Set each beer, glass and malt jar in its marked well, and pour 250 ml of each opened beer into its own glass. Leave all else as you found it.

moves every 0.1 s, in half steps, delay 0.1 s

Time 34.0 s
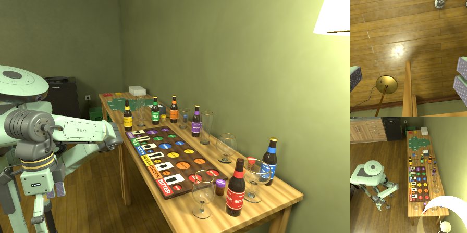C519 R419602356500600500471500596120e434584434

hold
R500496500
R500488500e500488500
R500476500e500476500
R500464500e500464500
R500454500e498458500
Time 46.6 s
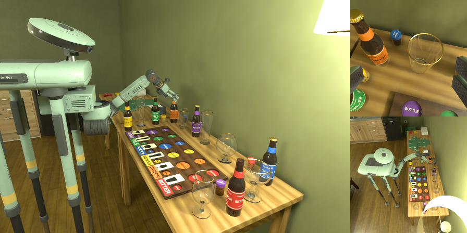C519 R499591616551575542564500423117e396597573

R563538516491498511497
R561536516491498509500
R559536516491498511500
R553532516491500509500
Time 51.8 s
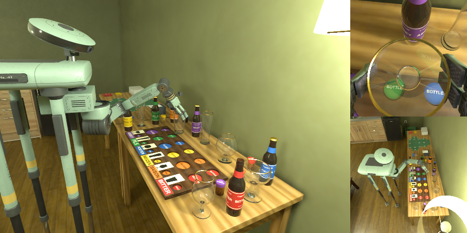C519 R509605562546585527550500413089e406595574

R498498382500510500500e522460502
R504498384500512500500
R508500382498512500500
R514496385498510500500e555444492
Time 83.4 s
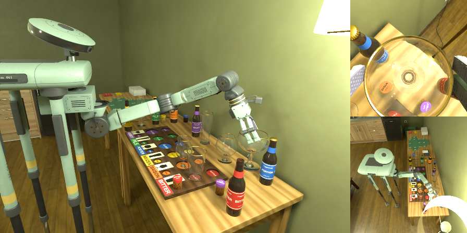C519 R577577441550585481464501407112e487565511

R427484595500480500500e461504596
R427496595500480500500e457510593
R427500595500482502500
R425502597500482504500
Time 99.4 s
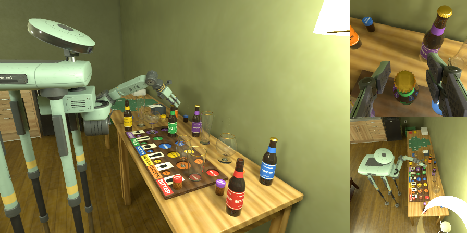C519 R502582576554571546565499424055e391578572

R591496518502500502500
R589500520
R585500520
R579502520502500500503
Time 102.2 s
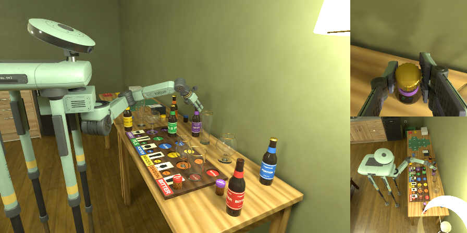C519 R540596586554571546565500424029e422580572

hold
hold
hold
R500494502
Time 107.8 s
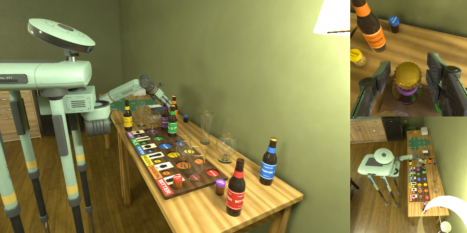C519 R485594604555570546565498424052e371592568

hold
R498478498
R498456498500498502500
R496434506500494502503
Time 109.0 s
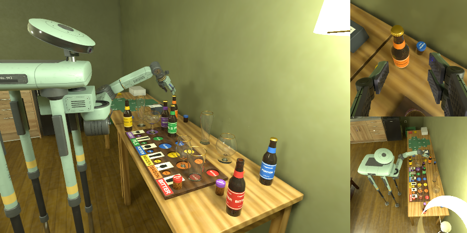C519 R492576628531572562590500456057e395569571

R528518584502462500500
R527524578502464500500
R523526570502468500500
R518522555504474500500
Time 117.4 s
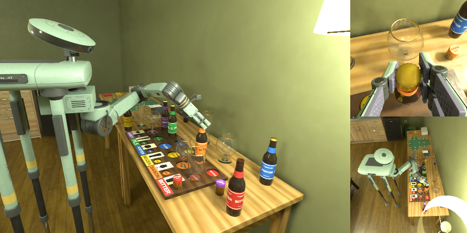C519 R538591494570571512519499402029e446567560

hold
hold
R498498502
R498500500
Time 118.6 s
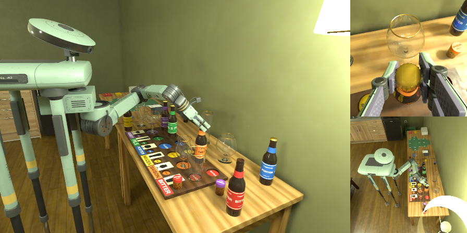C519 R538594495570571512519499402029e446568561

hold
hold
R500502500500500500523
hold
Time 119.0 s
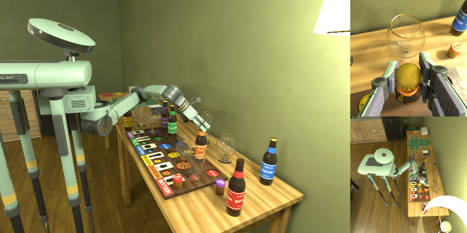C519 R537594495570570512519499402029e446568561

hold
hold
hold
hold
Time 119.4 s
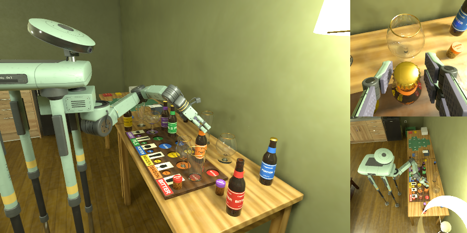C519 R537594495570570512519499402052e446569561

hold
hold
hold
hold
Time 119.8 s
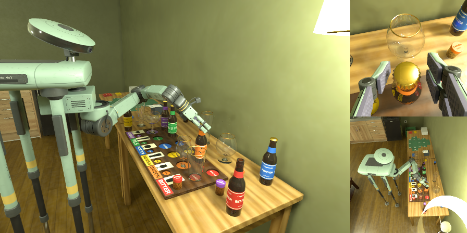C519 R537594495570570512519499402052e446569561

hold
hold
R500482500
R500462500500500502507
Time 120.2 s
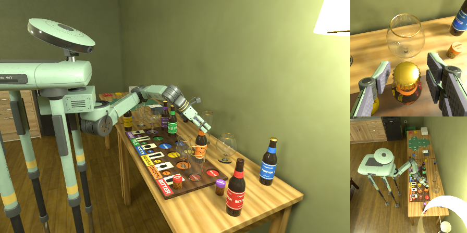C519 R537594495570570512519499402052e446568561

R504450502500504504500
R514456505502506506522
R541488513501510510500
R567520517499516514526
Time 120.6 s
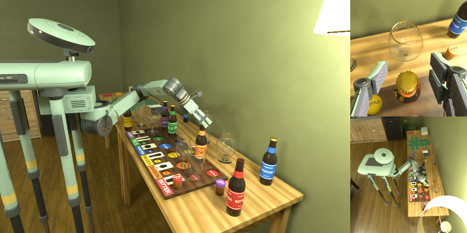C519 R541585496567573510515500401071e447565559

R581542520499516514500
R577542519499516512522
R573540519499516512500
R571540519499514510518e542530479
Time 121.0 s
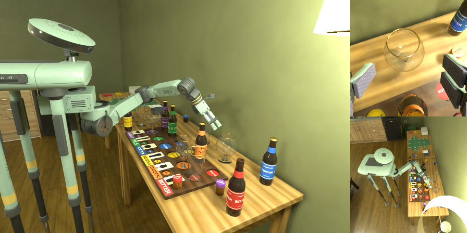C519 R555593499561579503504500400099e455570556

R565538517499512510500e542530477
R561534514499512508516
R553528514501510508500
R541524511502508506500
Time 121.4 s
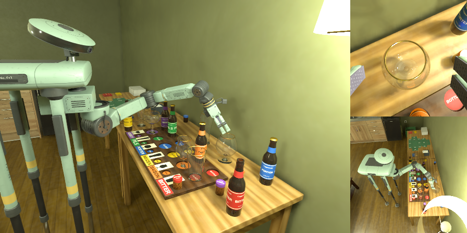C519 R570601503554584497495500400120e463575551

R522512506
R508506503500502500500
R500500500
hold
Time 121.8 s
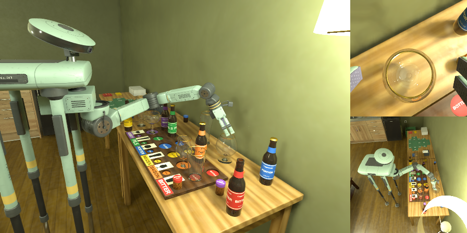C519 R572602504552585496492500400120e465576549

R500502500
R502514500
R502532498
R504546498
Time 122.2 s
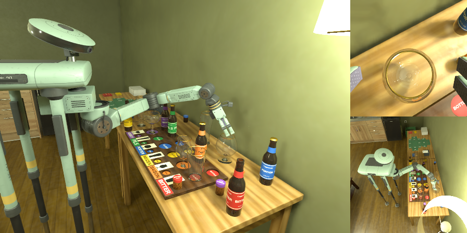C519 R573605503553585496493500400120e465577550

R504550498
R504548500
R504542498
R502534500
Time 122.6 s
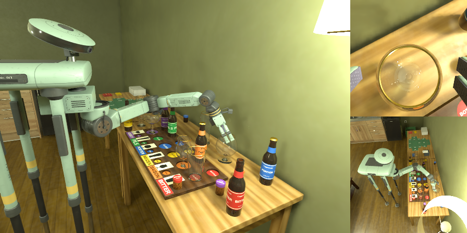C519 R573614503553585496492500400120e465582550

R502528500
R502516500
R500506498
hold
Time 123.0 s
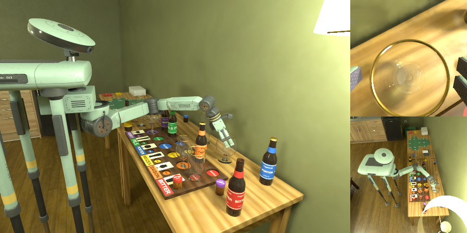C519 R574619503553585496492500400120e465584551

R500500500500500498475
hold
hold
hold
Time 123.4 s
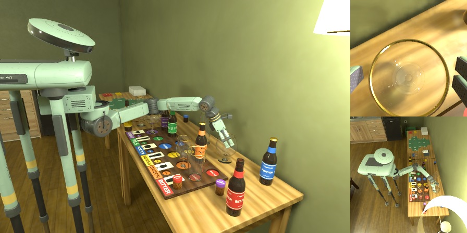C519 R574619503553584496492500400107e465584551

hold
hold
hold
hold
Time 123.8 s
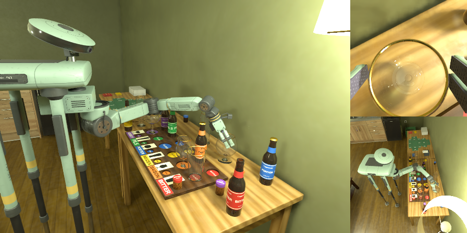C519 R574619503553584496492500400107e465584551

R500494500
R500486500
R500476500
R500468500
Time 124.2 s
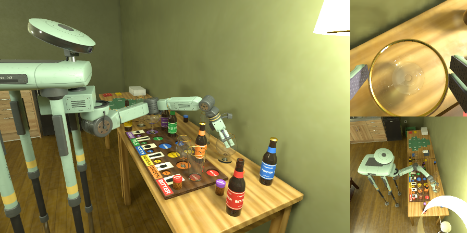C519 R574618503553585496493500400107e465583551

R500468500
R500472498
R500482500
hold
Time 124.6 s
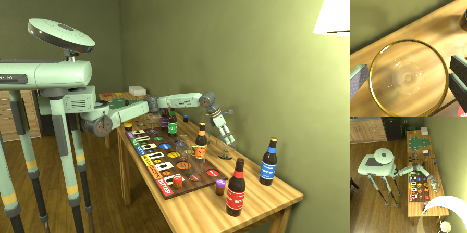C519 R574611503553585496492500400107e465580550

hold
hold
R489482507
R477470518
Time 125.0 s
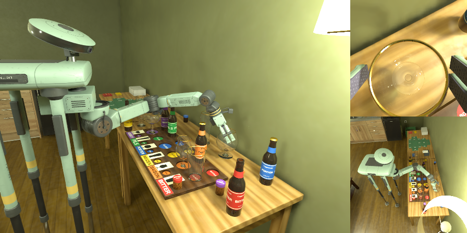C519 R574611503553585496492500400107e465580550

R453474537
R432490553
R415498568
R411498572
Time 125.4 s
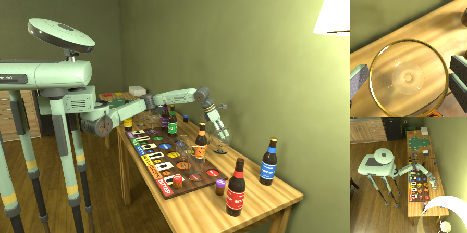C519 R561607514554584496493500400107e452580560

R407500570
R403500565
R400500557
R394500553e397526533
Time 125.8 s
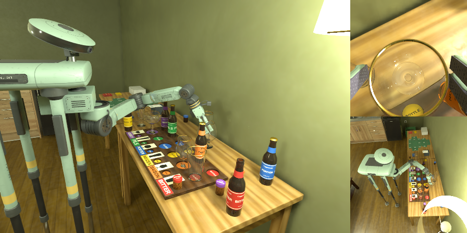C519 R544607526554584496493500400107e432583570

R389500542e394530527
R387502532e388524520
R386502522e389520512
R383500516
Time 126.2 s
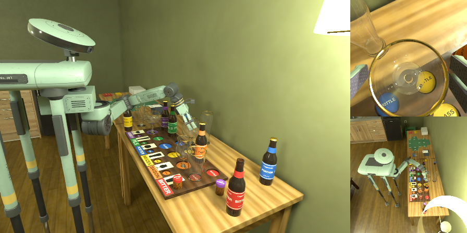C519 R522608534554584496493500400107e409588574

R381500510
R383500506
R391500504
R405504505
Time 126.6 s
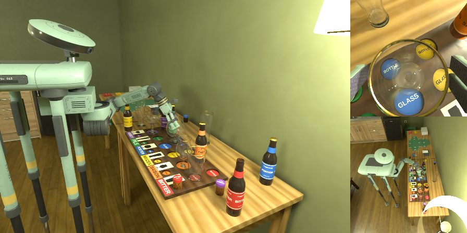C519 R497608536554584496493500400107e387594572

R442522504
R476536500
R498530500
hold
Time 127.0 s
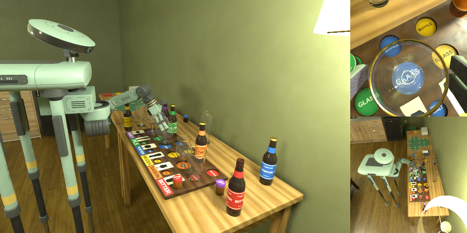C519 R487613537553584496492500400107e378599570

R500500500
hold
hold
R500502500
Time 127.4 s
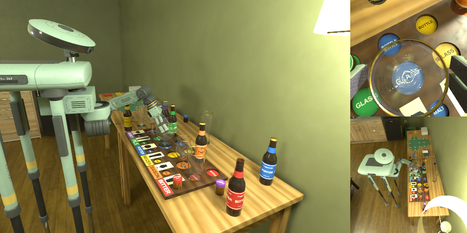C519 R487613537553585496492500400107e378599570

R500504500
R500506500
R500508500
R500510500
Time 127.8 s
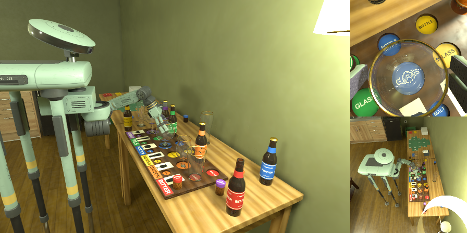C519 R488615537553584496492500400107e378600570

R500510500
R498510500
R498508500
hold
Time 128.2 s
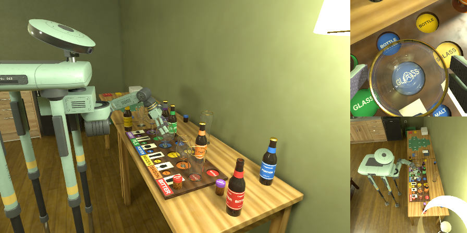C519 R487617537553584496493500400107e377602569

R500502498
hold
hold
R500498500
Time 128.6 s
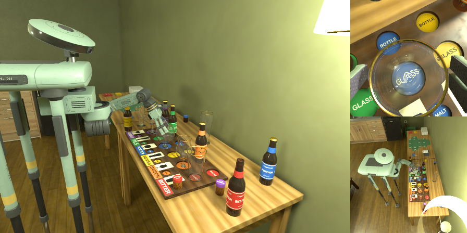C519 R487617537553584496493500400107e378602569

hold
hold
hold
R500500500500500500513
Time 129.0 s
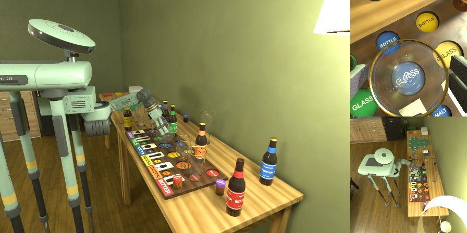C519 R487617537553585496492500400107e378602569

hold
hold
hold
hold
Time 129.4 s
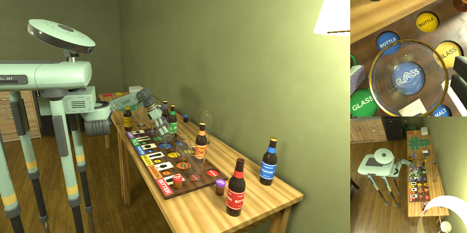C519 R488617537553585496492500400120e378602569

hold
R498480500
R498458500
R500436498
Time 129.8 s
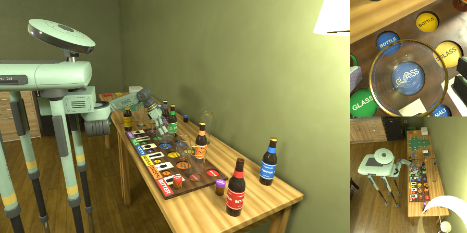C519 R487614537553585496492500400120e378599570

R508426495500500500485
R539428487500500498500
R570436479500500496470
R590448470498500496500
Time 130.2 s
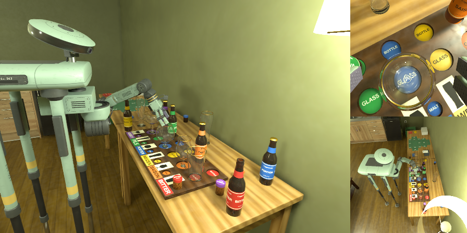C519 R492600535554584496493500400114e388587573

R598452469500500494466
R596458469500500494500
R599458467500500494472
R601460465498498494500
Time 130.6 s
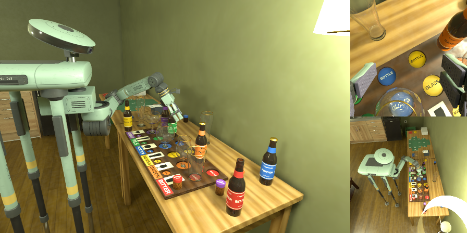C519 R512590528556583496493500400080e409576573

R599466463500500494484
R601470461501500492500
R601478459500500494497
R599486455498500494500
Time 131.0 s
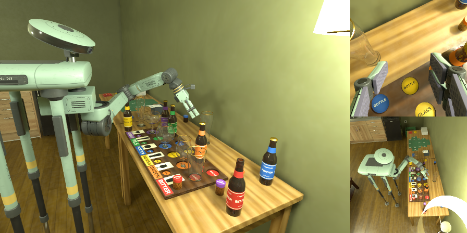C519 R532583520559581495493500400058e428568568

R600494449500500494500
R596500445501500492500
R595500436501500492500
R587502434
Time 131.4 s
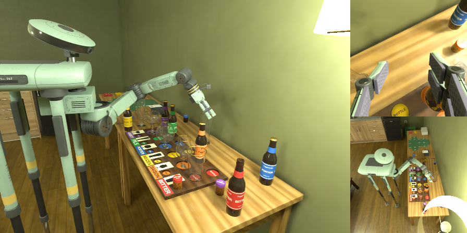C519 R552582509562579495492500400058e446564559

R587500428500500494500e584496444
R585502426498500494500
R584504424499500492500
R579502425
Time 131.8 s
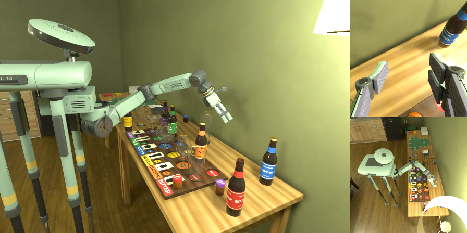C519 R570581494564577495492499400058e463563547

R582502422500500494500
R582502423500498494500
R580504421501498492500
R580502421501500492500
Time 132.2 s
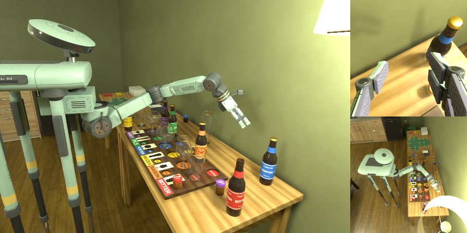C519 R586581478567574495493499400058e477562529

R577502425
R575502429500500494500
R567504434500500494500
R554502450500500494500
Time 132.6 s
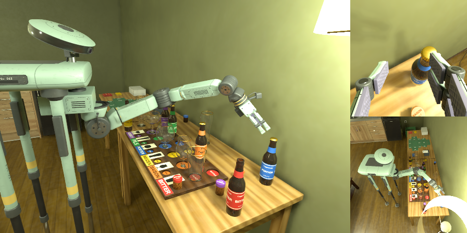C519 R603581461569572495493499400058e487563509

R541502463
R523504482
hold
hold
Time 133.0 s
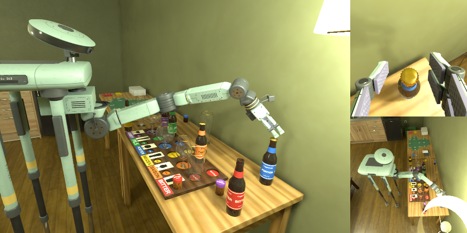C519 R609581455570571495493500400058e489564500

R500500502
R502504500
R506520500
R510540501500500500496
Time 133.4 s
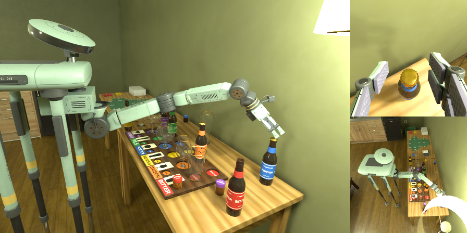C519 R609582456571571495493500400058e489565500

R512554499
R510556499500500500494
R508546499
R508536501
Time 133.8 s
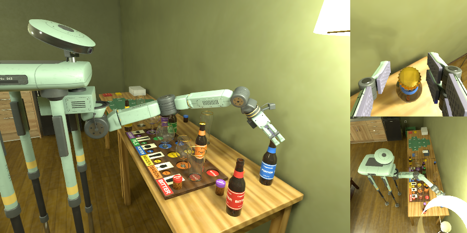C519 R611592455570571495493500400052e491570501

R506520500
hold
hold
R498500500500500500466
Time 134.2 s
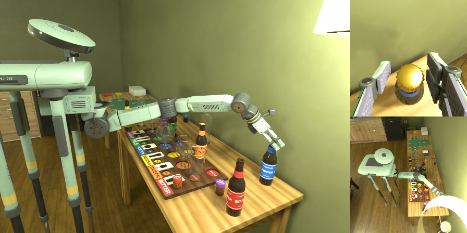C519 R612596456571571495493500400052e491571501

hold
hold
hold
hold
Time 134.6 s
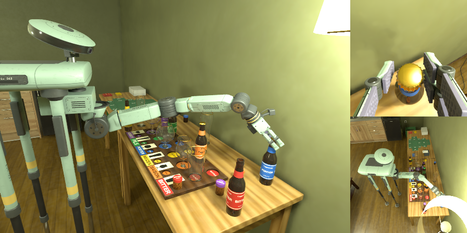C519 R612596455571571495493500400033e491571501

hold
hold
hold
hold
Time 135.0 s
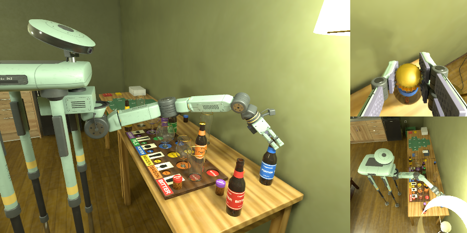C519 R612596455571571494493499400029e491572501

hold
R502494502
R502488502502500498500
R500476500
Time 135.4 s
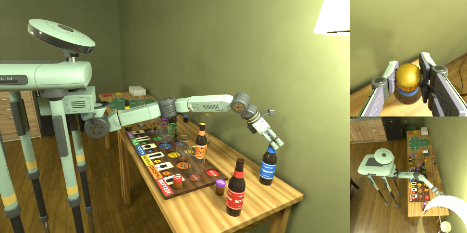C519 R612596456571571495493500400029e491571501

R498464498
R496462498
R498466498
R498478498
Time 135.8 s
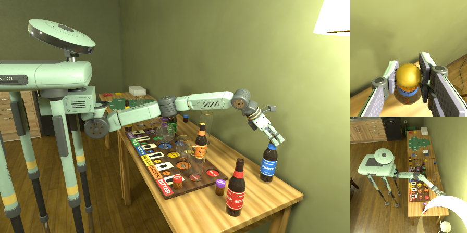C519 R612590456571570495493500400029e491569499

R498488498
hold
hold
R483496515
